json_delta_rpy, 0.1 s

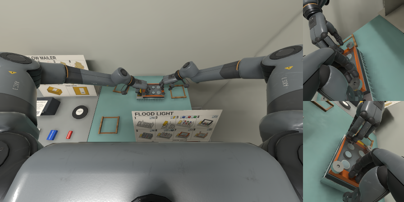R 546 -110 82, 2 2 -100, 16 99 2, 31, tips 17 23 123, 26 70 124, 6 71 124, -13 40 67. L 502 57 85, 2 -5 -100, -19 98 -5, 26, tips 17 -24 123, 25 -68 125, 6 -66 125, -13 -40 66. Base. Head 0 62. Camera 111 0 696, 47 0 -88, 0 -100 0

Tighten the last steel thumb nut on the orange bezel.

{"right": {"grip": 0.36}, "left": {"grip": 0.19, "thumb": {"thumb_x": 0.0, "thumb_y": -1.3, "thumb_z": 0.0}, "middle": {"middle_x": 0.0, "middle_y": 1.4, "middle_z": 0.0}}}
